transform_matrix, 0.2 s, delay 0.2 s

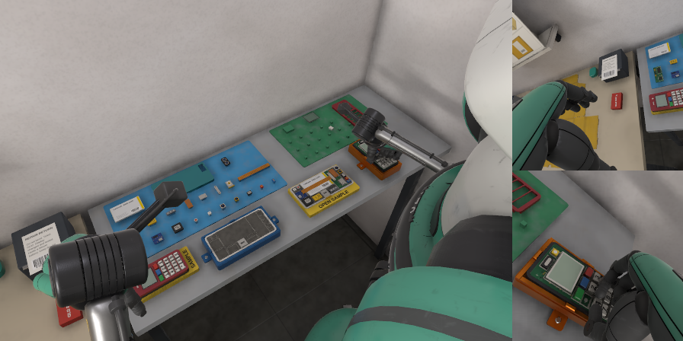R 244 -442 32, 0 0 -100, -40 -92 0, 3, tips 18 33 107, 18 58 108, 7 45 62, -10 43 56, -22 42 51. L 415 274 340, 0 0 -100, -100 0 0, 96, tips 15 12 123, 21 -106 124, 4 -106 125, -12 -107 122, -28 -104 102. Base. Camera 116 328 812, 39 -53 -75, -83 -56 -3
right matrix: 0.916 -0.401 0.000 0.244 -0.401 -0.916 0.004 -0.442 -0.001 -0.004 -1.000 0.032; gripper: 0.003; thumb: 0.018 0.033 0.107; index: 0.018 0.058 0.108; middle: 0.007 0.045 0.062; ring: -0.010 0.043 0.056; little: -0.022 0.042 0.051
left matrix: 0.000 -1.000 0.000 0.415 -1.000 0.000 0.000 0.274 0.000 0.000 -1.000 0.340; gripper: 0.096; thumb: 0.015 0.012 0.123; index: 0.021 -0.106 0.124; middle: 0.004 -0.106 0.125; ring: -0.012 -0.107 0.122; little: -0.028 -0.104 0.102
base: 0.000 0.000 0.000

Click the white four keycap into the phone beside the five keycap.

right matrix: 0.915 -0.402 0.000 0.244 -0.402 -0.915 0.001 -0.441 -0.001 0.000 -1.000 0.030; gripper: 0.005; thumb: 0.018 0.031 0.107; index: 0.018 0.060 0.108; little: -0.021 0.042 0.051
